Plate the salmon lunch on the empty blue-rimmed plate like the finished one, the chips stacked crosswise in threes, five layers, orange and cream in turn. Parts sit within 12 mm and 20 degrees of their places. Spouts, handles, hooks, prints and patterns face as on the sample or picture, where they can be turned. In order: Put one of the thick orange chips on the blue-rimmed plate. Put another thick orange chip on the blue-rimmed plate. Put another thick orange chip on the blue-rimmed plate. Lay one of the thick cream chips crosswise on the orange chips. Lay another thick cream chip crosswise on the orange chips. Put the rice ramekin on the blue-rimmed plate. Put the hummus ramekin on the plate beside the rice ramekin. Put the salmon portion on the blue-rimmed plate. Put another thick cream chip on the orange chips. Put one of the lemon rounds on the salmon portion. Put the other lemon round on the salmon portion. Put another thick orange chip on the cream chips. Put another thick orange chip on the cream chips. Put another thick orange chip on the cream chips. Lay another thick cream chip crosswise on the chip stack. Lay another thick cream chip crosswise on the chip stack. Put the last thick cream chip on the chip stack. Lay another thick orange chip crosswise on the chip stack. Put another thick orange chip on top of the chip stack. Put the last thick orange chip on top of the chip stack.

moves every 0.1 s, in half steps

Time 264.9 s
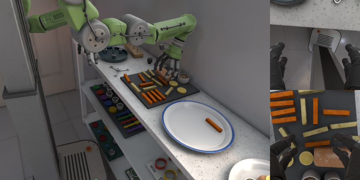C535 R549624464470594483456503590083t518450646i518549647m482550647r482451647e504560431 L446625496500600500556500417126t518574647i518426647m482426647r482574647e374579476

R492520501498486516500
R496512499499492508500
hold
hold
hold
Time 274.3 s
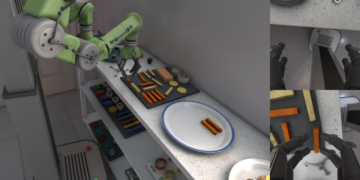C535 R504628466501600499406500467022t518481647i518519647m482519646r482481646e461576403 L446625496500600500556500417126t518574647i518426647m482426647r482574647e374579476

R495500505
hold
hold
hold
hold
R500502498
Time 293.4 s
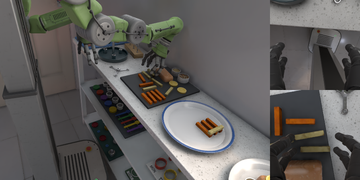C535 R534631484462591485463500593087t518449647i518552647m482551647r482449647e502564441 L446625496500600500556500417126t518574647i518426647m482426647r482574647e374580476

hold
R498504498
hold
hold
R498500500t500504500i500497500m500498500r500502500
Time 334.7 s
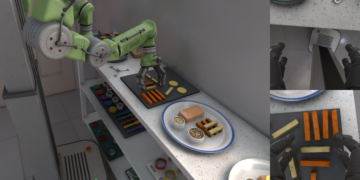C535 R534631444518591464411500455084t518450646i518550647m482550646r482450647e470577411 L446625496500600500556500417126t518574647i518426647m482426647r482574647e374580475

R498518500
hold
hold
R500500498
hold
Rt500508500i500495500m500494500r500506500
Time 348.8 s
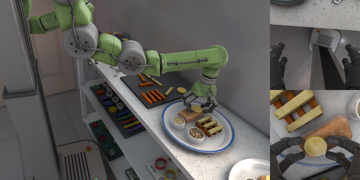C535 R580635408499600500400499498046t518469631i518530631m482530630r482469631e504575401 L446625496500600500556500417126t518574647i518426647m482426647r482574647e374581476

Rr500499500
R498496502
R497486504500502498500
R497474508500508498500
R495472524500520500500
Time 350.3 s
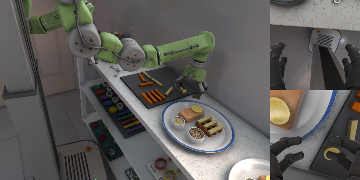C535 R576631433500600500421500561047t518468631i518531631m482531630r482468631e502577411 L446625496500600500556500417126t518574647i518426647m482426647r482574647e374581476

R489508551502538500500
R489508549502538500500
R490510547500536500500
R492508543500530500500
R491508535500522500500
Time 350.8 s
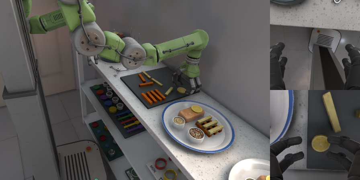C535 R574634446500600500444500583047t518468631i518531631m482531630r482468631e503578416 L446625496500600500556500417126t518574647i518426647m482426647r482574647e374581476

R495502522500512500500
hold
R498498500
hold
R498500498
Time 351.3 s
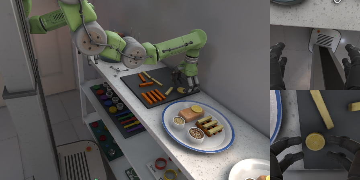C535 R573634448500600500448500586047t518468631i518531631m482531630r482468631e503578417 L446625496500600500556500417126t518574647i518426647m482426647r482574647e374581476

R498510498502500498500
R498522500
R498524500
R498518500
R498510498
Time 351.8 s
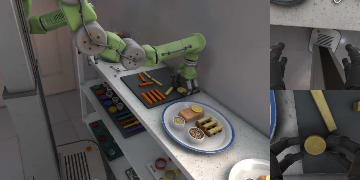C535 R573639449500600501448500586047t518468631i518531631m482531630r482468631e503579417 L446625496500600500556500417126t518574647i518426647m482426647r482574647e374581476

R498504498
hold
hold
R498500500t500502500i500497500m500497500r500503500
R498502500t500508500i500492500m500492500r500508500
R500502500t500511500i500488500m500488500r500512500
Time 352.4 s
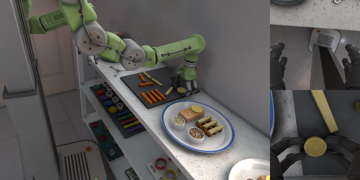C535 R573640448500600500448500586038t518473631i518527631m482527630r482473631e502580417 L446625496500600500556500417126t518574647i518426647m482426647r482574647e374581476

R500502500t500512500i500488500m500488500r500512500
Rt500499499i500499499m500499499r500501499
Rt500498498i500499498m500500498r500500498
hold
R498498498i500499499
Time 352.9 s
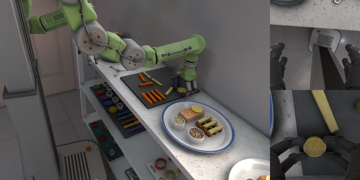C535 R574640449500600501448500586031t518475629i518523630m482523629r482476630e503580417 L446625496500600500556500417126t518574647i518426647m482426647r482574647e374581476

R496486497
R497472494
R495462473t500502501i500497500m500497500r500504500
R493460447
R490466420t500502500
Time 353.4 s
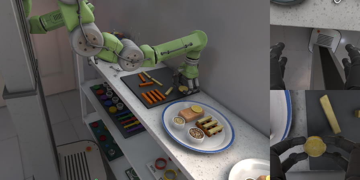C535 R573633441501600501448500586030t518476630i518522630m482522630r482477630e501580414 L446625496500600500556500417126t518574647i518426647m482426647r482574647e374581476

R489472402r500503499
R488482390
R487488387498500502500
R488494392
R489498400
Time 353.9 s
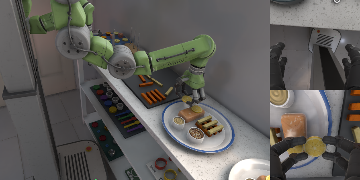C535 R570629414500600501448500586030t518476630i518522630m482522630r482477630e495581403 L446625496500600500556500417126t518574647i518426647m482426647r482574647e374581476

R489504412
R491510430
R494518457
R496520481
R499514496
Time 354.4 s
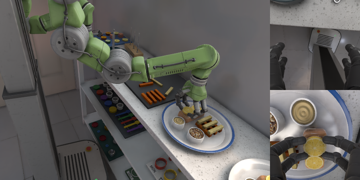C535 R568633401500600500448500586030t518476630i518522630m482522630r482477630e493583398 L446625496500600500556500417126t518574647i518426647m482426647r482574647e374581476

hold
hold
hold
R498506502i500499500m500499500r500501500
R498510502t500500501i500499500m500499500r500501500
R498508502t500499500i500501500m500501500r500499500
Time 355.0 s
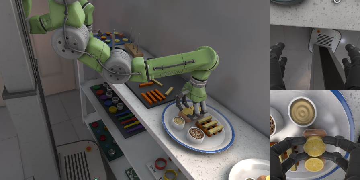C535 R568634402500600500448500586030t518476630i518522631m482522630r482477631e493583398 L446625496500600500556500417126t518574647i518426647m482426647r482574647e374581476

Rt500498500i500502500m500502500r500498500
R498500500t500497500i500503500m500503500r500497500
Rt500497500i500503500m500503500r500497500
Rt500496500i500504500m500504500r500496500
Rr500496500
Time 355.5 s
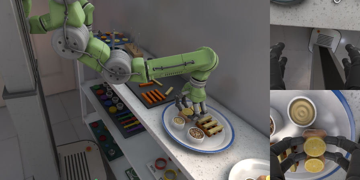C535 R569635402500600500448500586038t518472630i518526631m482526630r482474630e492584398 L446625496500600500556500417126t518574647i518426647m482426647r482574647e374581476

R498488500r500496500
R498476500
R500466500i500501500m500501500r500499500
R498466500
R498476500t500501500
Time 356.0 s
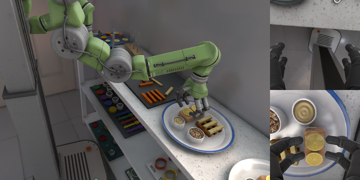C535 R569629402500600500448500586042t518470630i518528631m482528630r482470630e493581398 L446625496500600500556500417126t518574647i518426647m482426647r482574647e374581476

hold
hold
hold
Rt500498502i500502502m500502502r500499502
Rt500490509i500512510m500512510r500489510
Rt500477515i500528516m500528516r500473516
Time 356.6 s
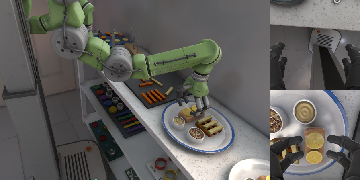C535 R569628402500600500448500586055t518465637i518536638m482536637r482464637e493581398 L446625496500600500556500417126t518574647i518426647m482426647r482574647e374581476

Rt500462514i500534514m500534514r500467514
Rt500470507i500528506m500528506r500472506
Rt500481500i500519500m500519500r500481500
Rt500492499r500490499
hold
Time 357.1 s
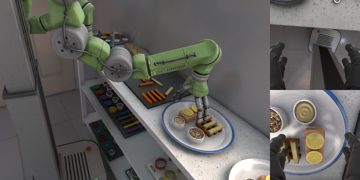C535 R569628402500600500448500586126t518427647i518574647m482574646r482426646e493581398 L446625496500600500556500417126t518574647i518426647m482426647r482574647e374581476

Rm500501500
hold
R499494506t500508500i500494500m500493500r500506500
R500488518500500498500t500512500i500488500m500488500r500512500
R499484538503500494500t500511499i500488500m500488500r500512500
R498484560505500493500t500508500i500489500m500488500r500511500e492500517
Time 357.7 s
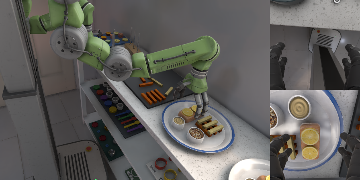C535 R569627405502600501448500586110t518437647i518563647m482563647r482437647e493581399 L446625496500600500556500417126t518574647i518426647m482426647r482574647e374581476

R491486580505500491500t500506500i500489500m500489500r500511500e485504520
R479488594506500489500t500505500i500496500m500495500r500505500e473510523
R459496593508502489500t500505500i500496500m500495500r500504500
R442498587510502487500t500502500i500499500m500499500r500501500
R428502573510502489500t500498500i500493500m500493500r500507500
